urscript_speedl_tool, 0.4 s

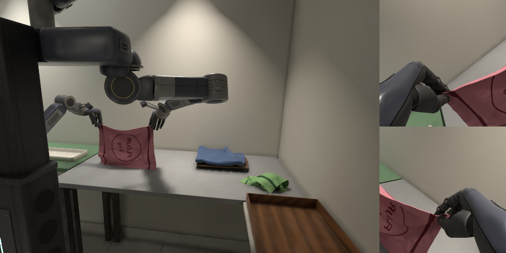R -198 247 1118, -33 90 28, -16 -34 93, 0, tips 17 52 120, 26 56 125, 4 51 124, -13 50 122, -28 52 109. L -502 249 1163, 17 92 34, -29 38 -88, 0, tips 14 -43 124, 22 -50 125, 6 -48 126, -13 -47 122, -28 -49 109. Base. Camera 1259, 0 21 98, 100 -2 0

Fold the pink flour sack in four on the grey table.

speedl(in_tool([-0.039, 0.038, 0.066, 0.00, 0.00, 0.00]), a=5) # right
rq_move(255) # right
set_thumb([0.000, 0.000, 0.000]) # right
set_index([0.000, 0.000, 0.000]) # right
set_middle([0.000, 0.000, 0.000]) # right
set_ring([0.000, 0.000, 0.000]) # right
set_little([0.000, 0.000, 0.000]) # right
speedl(in_tool([-0.016, -0.038, 0.075, 0.00, 0.00, 0.00]), a=5) # left
rq_move(254) # left
set_thumb([0.000, 0.000, 0.000]) # left
set_index([0.000, 0.000, 0.000]) # left
set_middle([0.000, 0.000, 0.000]) # left
set_ring([0.000, 0.000, 0.000]) # left
set_little([0.000, 0.000, 0.000]) # left
set_base([0.000, 0.000, 0.000])
